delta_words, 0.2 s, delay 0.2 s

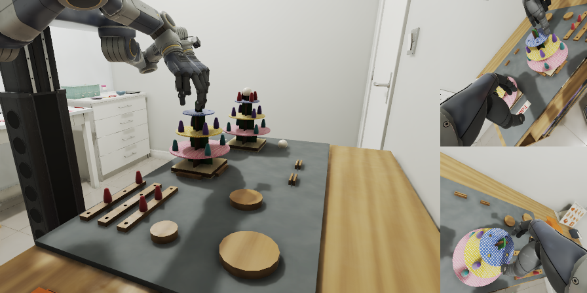R -84 108 762, 0 100 -1, 65 -1 -76, 71, tips 15 5 124, 24 90 125, 6 92 125, -10 40 66, -21 39 60. L -94 106 1024, 0 100 0, -74 0 68, 52, tips 15 -13 125, 23 -80 126, 6 -81 126, -10 -40 66, -21 -39 60. Base. Camera 326, 0 30 95, 100 0 0

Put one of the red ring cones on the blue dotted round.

R left 65 down 45 near 54 tipnear 2 ccw 17 tipleft 2 close 37t500518500i500479500m500480500r500500500l500500500 L near 1 tipaway 0 open 1t500500500i500500500m500500500r500500500l500500500 B500500500
